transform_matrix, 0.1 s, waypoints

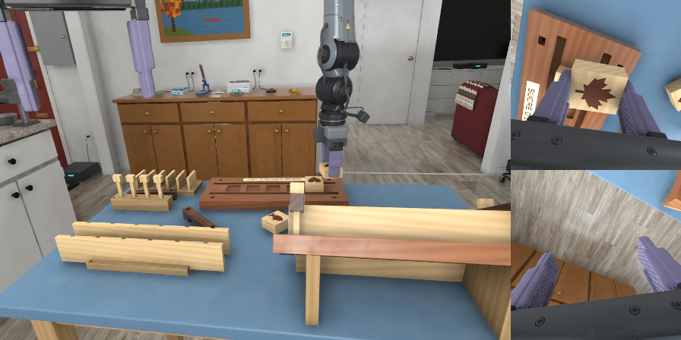R 317 46 1227, 0 0 -100, 0 100 0, 94. L 55 579 940, 0 0 -100, 92 -39 0, 53. Base. Camera 680 42 1263, -83 41 -37, 46 89 -5
right matrix: -1.000 -0.001 0.000 0.317 -0.001 1.000 0.000 0.046 0.000 0.000 -1.000 1.227; gripper: 0.094
left matrix: 0.391 0.920 0.001 0.055 0.920 -0.391 0.001 0.579 0.001 0.000 -1.000 0.940; gripper: 0.053
base: 0.000 0.000 0.000

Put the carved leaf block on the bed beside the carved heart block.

right matrix: -1.000 -0.001 0.000 0.317 -0.001 1.000 0.000 0.046 0.000 0.000 -1.000 1.226
left matrix: 0.485 0.874 0.001 0.008 0.874 -0.485 0.001 0.536 0.001 0.000 -1.000 0.940; gripper: 0.044
